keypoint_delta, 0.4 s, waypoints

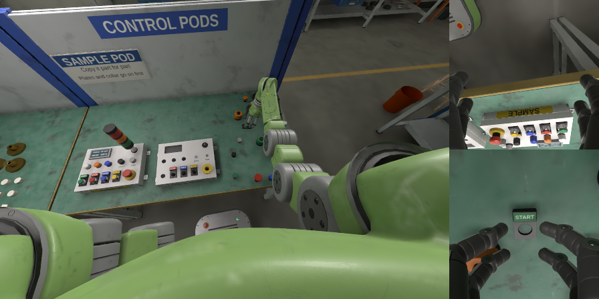R 143 717 571, -21 98 0, -3 -1 -100, 37, tips 18 -26 146, 18 26 147, -18 26 147, -18 -26 147. L -586 643 -49, 3 95 32, -99 0 10, 126, tips 18 74 147, 18 -74 147, -18 -74 147, -18 74 147. Base. Head -10 62. Camera 768, 0 88 47, 100 0 0

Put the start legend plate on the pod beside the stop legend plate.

R496530497502500508502501497t500497500i500503500m500503500r500497500 L500500500 B500500500
